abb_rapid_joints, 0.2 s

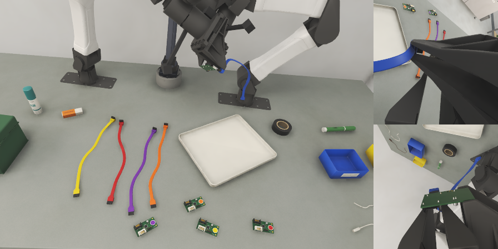R joints 67 9 87 30 70 -57, 231 166 238, -1 84 -55, -72 -39 -57, 13. L joints 91 -40 132 58 139 -85, 213 127 223, 74 -34 -57, 4 -83 55, 24. Camera 793 104 570, -70 -1 -71, -10 99 9
T_ROB_R: MoveAbsJ [67.2,8.7,87.0,30.0,70.4,-56.8], vmax, fine, tool0;
T_ROB_R: g_MoveTo 12.8;
T_ROB_L: MoveAbsJ [91.2,-40.0,131.9,58.3,138.7,-84.6], vmax, fine, tool0;
T_ROB_L: g_MoveTo 23.7;

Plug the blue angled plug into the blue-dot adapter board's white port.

T_ROB_R: MoveAbsJ [67.0,8.2,88.3,29.0,69.8,-57.1], vmax, fine, tool0;
T_ROB_R: g_MoveTo 8.0;
T_ROB_L: g_MoveTo 19.0;
